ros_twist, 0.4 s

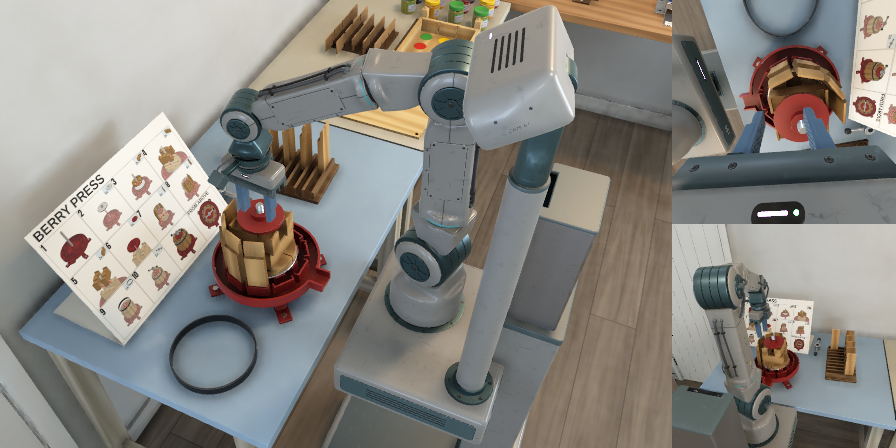R 390 72 265, 0 0 -100, 100 -9 0, 47. Base. Camera -96 795 1146, 28 -62 -73, -91 -40 0

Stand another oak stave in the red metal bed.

twist: {linear: {x: 0.039, y: -0.264, z: -0.016}, angular: {x: 0.02, y: 0.01, z: -0.98}}
gripper: {position: 0.047}
cmd_vel: {linear: {x: 0.000, y: 0.000}, angular: {z: 0.000}}
